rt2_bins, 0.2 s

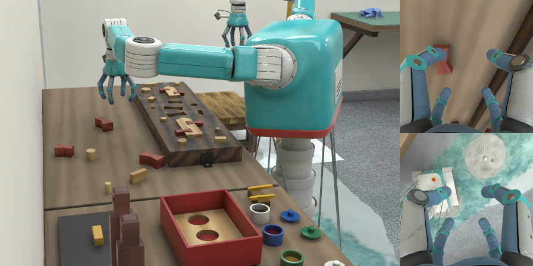R 342 -382 181, -1 -1 -100, -79 -61 2, 60, tips 0 -36 123, 36 0 123, 0 37 123, -37 0 124. L 570 186 95, 0 0 -100, 9 -100 0, 75, tips 0 45 123, 45 0 123, 0 -44 123, -44 0 123. Base. Camera -213 1623 599, 31 -88 -36, -94 -34 3

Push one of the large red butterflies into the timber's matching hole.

0 128 128 128 128 128 128 134 128 128 128 128 128 128 128 128 128 128 128 128 138 152 123 128 128 135 102 128 128 128 128 128 128 128 128 128 128 128 128 128 128 128
